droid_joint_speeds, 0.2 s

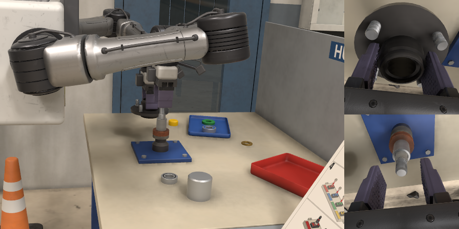R joints 102 14 -96 119 99 -82 104, 356 26 159, 0 0 -100, 0 -100 0, 49. L joints 97 56 -103 137 87 -82 81, 356 215 103, 0 0 -100, 0 -100 0, 58. Torso joints 293. Base. Camera 89 -1163 471, 23 93 -28, 97 -23 6

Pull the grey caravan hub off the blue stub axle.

[-0.34, -0.04, -0.15, 0.00, -0.40, 0.06, 0.08, 0.48, -0.34, -0.01, -0.22, -0.08, -0.50, 0.21, 0.00, 0.49, -0.003, 0.000, 0.000, 0.00]
